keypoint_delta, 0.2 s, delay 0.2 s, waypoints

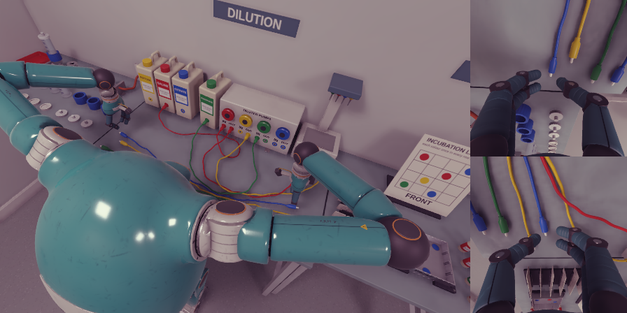R 277 711 426, 14 99 0, 31 -4 95, 24, tips 0 -21 146, 12 20 147, -12 19 147. L -447 708 751, -8 99 11, -44 6 -90, 24, tips 0 21 145, 12 -20 147, -12 -20 147. Base. Camera 784, 6 76 64, 100 -8 0

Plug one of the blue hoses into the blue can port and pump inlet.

R505527493500500503500501494t500500500i500500500m500501500 L488529500498500494499500504t500500500i500500500m500499500 B501500500
